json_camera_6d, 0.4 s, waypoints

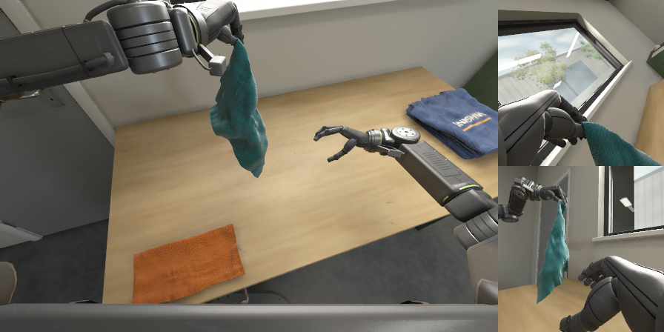R 220 -51 608, -80 52 31, -56 -83 -6, 60, tips 13 3 105, 18 75 105, 3 75 105, -10 76 102, -23 75 92. L -24 -244 410, 31 -2 95, -37 92 14, 0, tips 11 -37 105, 18 -42 106, 4 -41 106, -11 -38 102, -24 -40 92. Base. Head 0 54. Camera 1448, 0 -58 -82
{"right": {"position": [0.220, -0.051, 0.608], "rotation": [-0.225, 0.214, -0.951, -0.555, -0.830, -0.056], "gripper": 0.060, "thumb": [0.013, 0.003, 0.105], "index": [0.018, 0.075, 0.105], "middle": [0.003, 0.075, 0.105], "ring": [-0.010, 0.076, 0.102], "little": [-0.023, 0.075, 0.092]}, "left": {"position": [-0.024, -0.244, 0.410], "rotation": [0.874, 0.397, -0.279, -0.373, 0.918, 0.138], "gripper": 0.000, "thumb": [0.011, -0.037, 0.105], "index": [0.018, -0.042, 0.106], "middle": [0.004, -0.041, 0.106], "ring": [-0.011, -0.038, 0.102], "little": [-0.024, -0.040, 0.092]}, "base": [0.000, 0.000, 0.000], "head": [0.001, 0.950]}

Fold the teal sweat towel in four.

{"right": {"position": [0.217, -0.055, 0.611], "rotation": [-0.234, 0.218, -0.948, -0.554, -0.831, -0.054], "gripper": 0.059, "thumb": [0.013, 0.003, 0.105], "index": [0.018, 0.076, 0.105], "middle": [0.003, 0.076, 0.105], "ring": [-0.010, 0.076, 0.102], "little": [-0.023, 0.077, 0.091]}, "left": {"position": [-0.024, -0.241, 0.408], "rotation": [0.789, 0.505, -0.351, -0.479, 0.862, 0.163], "gripper": 0.000, "thumb": [0.018, -0.076, 0.082], "index": [0.015, -0.020, 0.094], "middle": [0.005, -0.029, 0.099], "ring": [-0.011, -0.039, 0.102], "little": [-0.024, -0.039, 0.092]}, "base": [0.000, 0.000, 0.000], "head": [0.001, 0.950]}
